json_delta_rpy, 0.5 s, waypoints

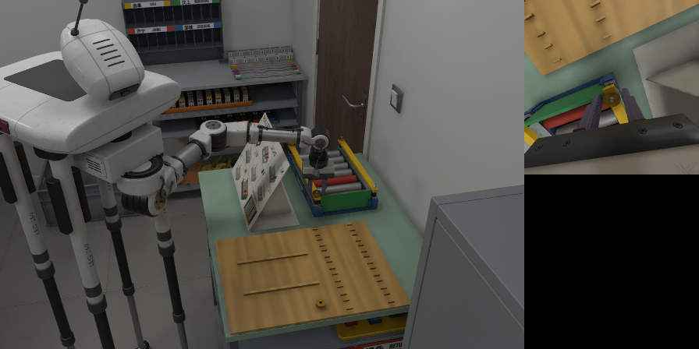R 486 582 106, 0 0 -100, -81 -58 0, 37. Base. Camera 1199 -785 1169, -48 69 -54, 83 56 -2

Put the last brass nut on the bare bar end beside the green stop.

{"arm": {"position": {"x": 1.6, "y": -2.8, "z": 8.5}, "rotation": {"roll": 0.0, "pitch": 0.0, "yaw": 0.9}, "grip": 0.38}}
